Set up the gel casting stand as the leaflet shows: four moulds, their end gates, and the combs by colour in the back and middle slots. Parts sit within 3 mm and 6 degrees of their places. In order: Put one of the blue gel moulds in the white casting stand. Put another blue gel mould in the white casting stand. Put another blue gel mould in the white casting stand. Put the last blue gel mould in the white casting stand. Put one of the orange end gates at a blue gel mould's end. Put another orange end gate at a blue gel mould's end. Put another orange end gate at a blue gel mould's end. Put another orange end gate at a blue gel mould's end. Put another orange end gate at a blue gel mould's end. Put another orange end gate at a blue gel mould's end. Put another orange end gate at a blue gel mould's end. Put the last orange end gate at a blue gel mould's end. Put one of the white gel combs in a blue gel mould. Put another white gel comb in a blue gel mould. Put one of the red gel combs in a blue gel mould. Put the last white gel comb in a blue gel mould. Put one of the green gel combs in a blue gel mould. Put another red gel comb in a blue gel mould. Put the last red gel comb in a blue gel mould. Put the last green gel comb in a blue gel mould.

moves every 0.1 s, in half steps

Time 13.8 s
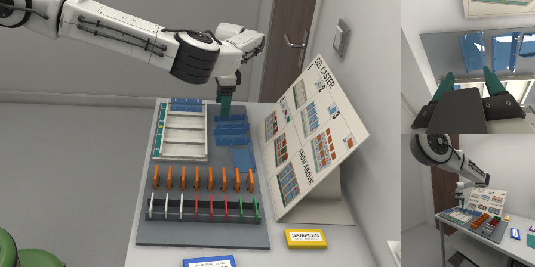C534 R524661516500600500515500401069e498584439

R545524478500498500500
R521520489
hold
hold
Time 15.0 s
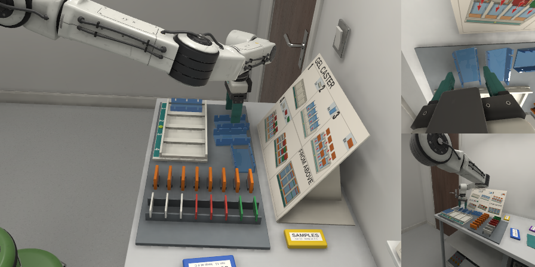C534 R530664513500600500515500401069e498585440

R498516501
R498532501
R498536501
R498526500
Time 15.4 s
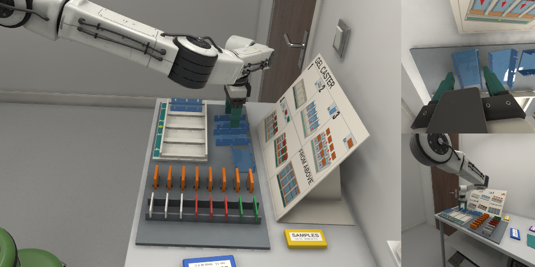C534 R530669513500600500515500401069e497588441

hold
R500504500
hold
R500500500500500500480
hold
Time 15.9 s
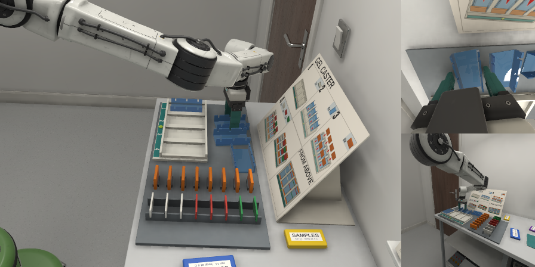C534 R530671513500600500515500401069e497589441

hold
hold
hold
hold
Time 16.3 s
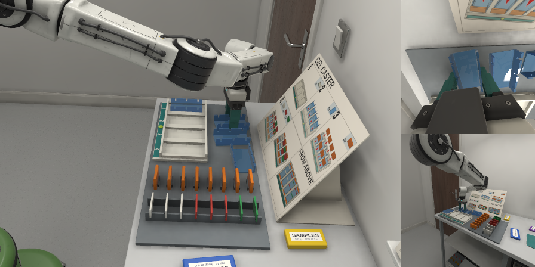C534 R530671513500600500515500401056e497589441

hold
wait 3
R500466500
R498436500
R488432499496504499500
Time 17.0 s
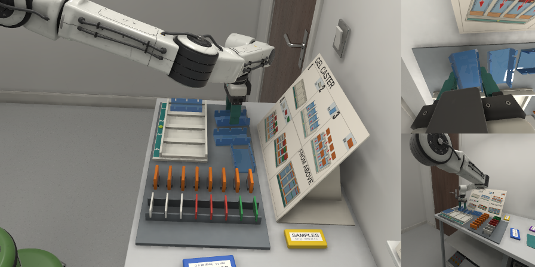C534 R530665513500600500515500401056e498585440

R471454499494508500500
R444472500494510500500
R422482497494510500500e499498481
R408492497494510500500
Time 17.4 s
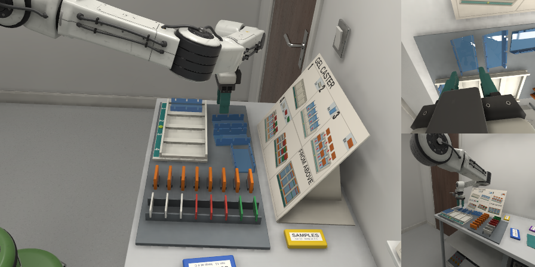C534 R519657513500600496509496400049e499582437

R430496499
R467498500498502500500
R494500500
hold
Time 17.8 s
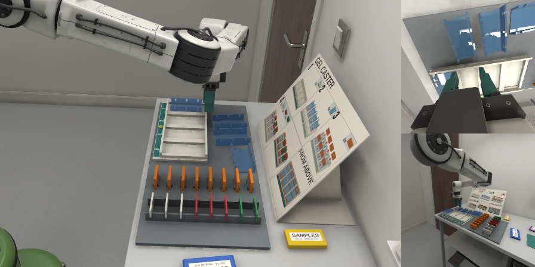C534 R510657512501600494506494400049e498582436

R500500500
R506498500500498500520
R521498499502496500500
R535504501506496500500
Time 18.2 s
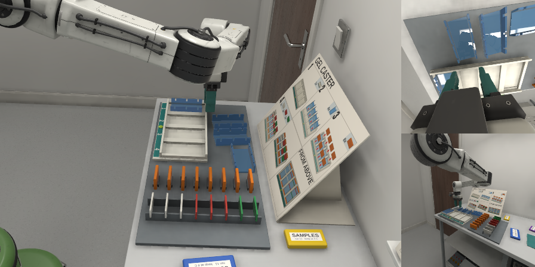C534 R512657512500600495508495400049e498582436

R543514501506496500500
R547518502506494501500
R555516502506494501500
R554518499504496499500
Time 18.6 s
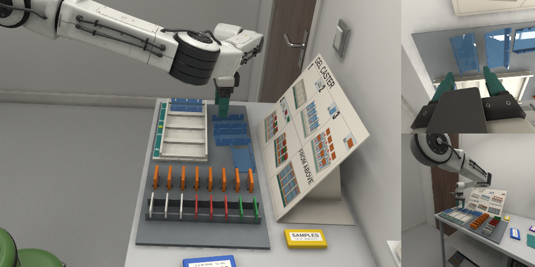C534 R522660513500600499511499401069e498584437

R539522500502496499500
R520522501
R508512500
hold
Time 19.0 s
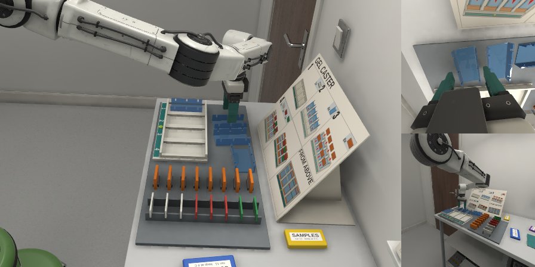C534 R528664513500600500513500401069e498585439

hold
hold
hold
R500516500
R502532500
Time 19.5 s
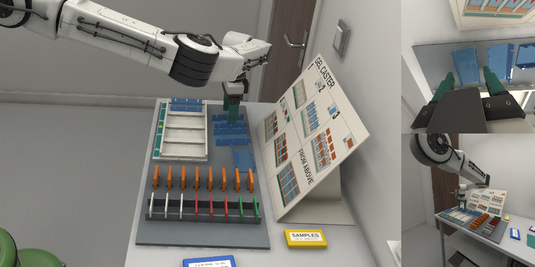C534 R528666513500600500513500401069e498586439

R500536500
R500526500500502500500
hold
R500504500
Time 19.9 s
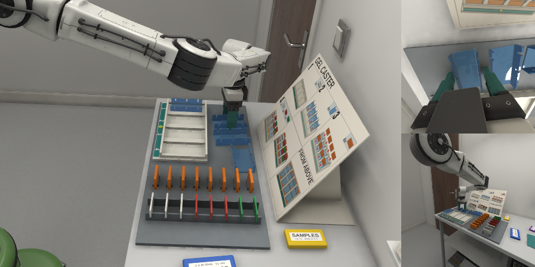C534 R528671513500600500512500401069e497589440

hold
R500500500500500500480
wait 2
R500498500
hold
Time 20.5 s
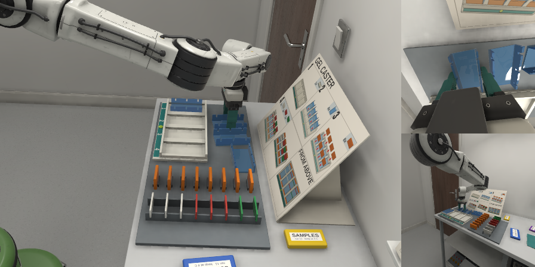C534 R528671513500600500512500401056e497589440

hold
hold
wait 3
R500466500
R498436500
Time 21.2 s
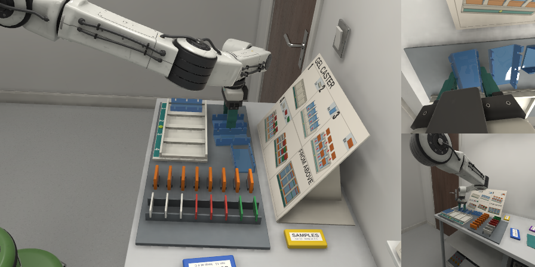C534 R528669513500600500512500401055e497588440

R488434499498502500500
R471454499496506501500
R447472499494508500500e501492488
R426482498494508500500
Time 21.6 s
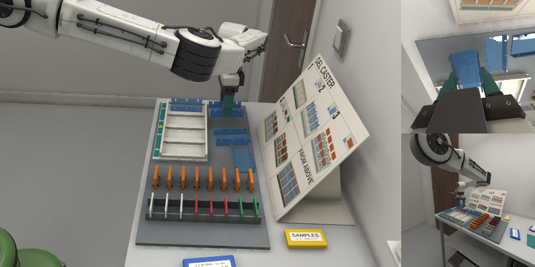C534 R522658513500600497509497400055e499582437

R414492499494508500500
R410496498494508500500
R410502498494508500500
R414508497494508500500
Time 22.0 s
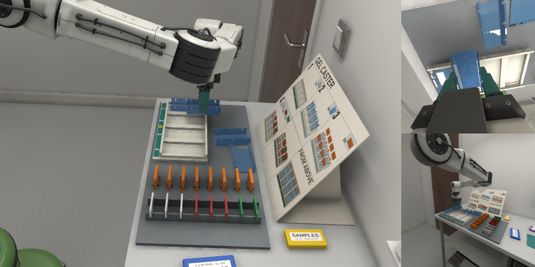C534 R504658512501600493503493400055e498582435

R432514499
R452520500e493522502
R477516500
R492506500
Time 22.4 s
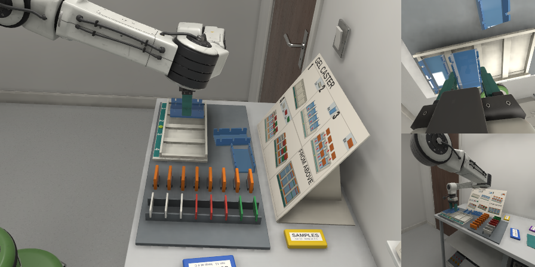C534 R494661512500600491501491400055e497586436

hold
hold
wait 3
R500514502
R498526501
